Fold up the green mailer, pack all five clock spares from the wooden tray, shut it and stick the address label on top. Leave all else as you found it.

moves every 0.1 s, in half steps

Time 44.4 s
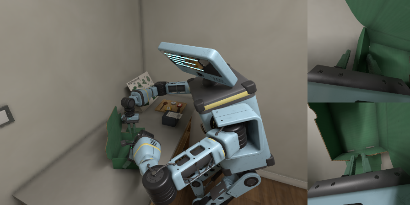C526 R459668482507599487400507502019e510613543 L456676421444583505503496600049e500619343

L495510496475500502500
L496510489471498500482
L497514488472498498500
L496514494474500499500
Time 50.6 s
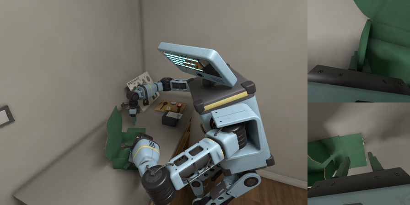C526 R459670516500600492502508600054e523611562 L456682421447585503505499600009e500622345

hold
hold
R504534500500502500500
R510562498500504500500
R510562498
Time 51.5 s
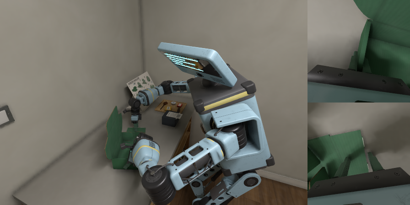C526 R461683515500600493505507600054e525617562 L456682421447585503505499600009e500621345

hold
hold
R497506488
R498504477498500499500
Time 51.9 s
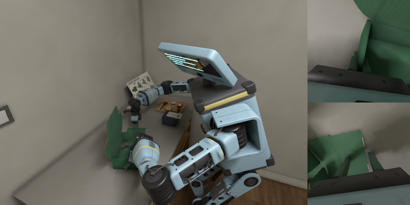C526 R461684515500600494506506600054e524617561 L456682421447585503505499600009e500622345

R497504479
hold
hold
R498488490e497488501
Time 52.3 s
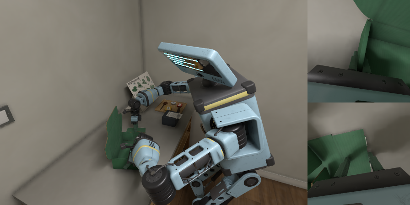C526 R461684513500600494506506600055e523618560 L456682421447585503505499600009e500622345

R499470488
R498456481
R497454474
R497456463
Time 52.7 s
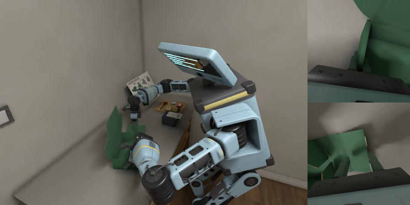C526 R461675511500600494506506600055e522613561 L456682421447585503504499600009e500621345

R496460456
R495466449
R495476449
R497490463
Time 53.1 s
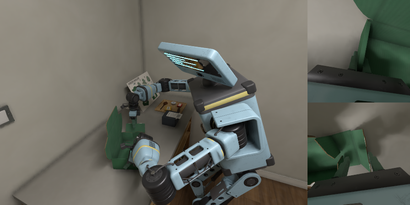C526 R461667503500600494506506600055e519611557 L456682421447585503504499600009e500621345

R497502483
hold
hold
R500488538497500501460
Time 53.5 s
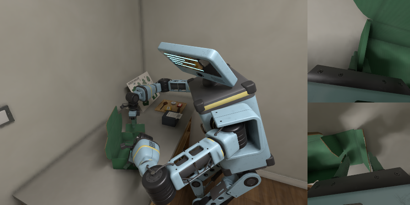C526 R461666501500600494506506600054e518611556 L456682421447585503504499600009e500621345

R501472578497500501460e535478547
R504482597498500499460e543478551
R504512590498500499463
R501548564
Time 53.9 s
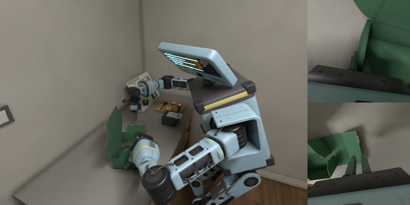C526 R462663517499600493506507600015e526608566 L456682421447585503504499600009e500621345

R499574535
R499584511
R500576496
R497542479
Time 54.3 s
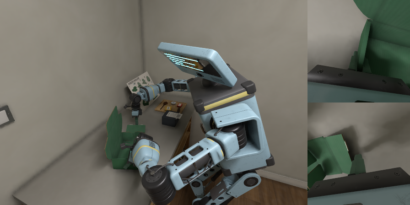C526 R462680523500600492506508600000e528615566 L456682421447585503504499600009e500621345

R495506464
R495474454
R495462445e475482482
R496488438496498498500
